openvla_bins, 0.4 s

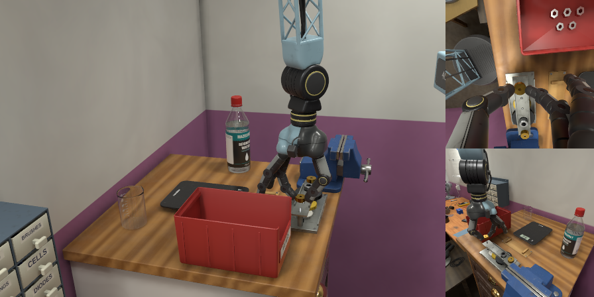R 192 108 1182, 2 95 33, -89 -13 43, 19, tips 0 -22 176, 30 95 176, 0 20 178, -30 95 176. Camera 643, -5 -93 -36

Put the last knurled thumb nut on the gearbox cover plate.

128 131 129 128 128 128 7 128 128 128 128 128 128 128 128 128 128 128 128
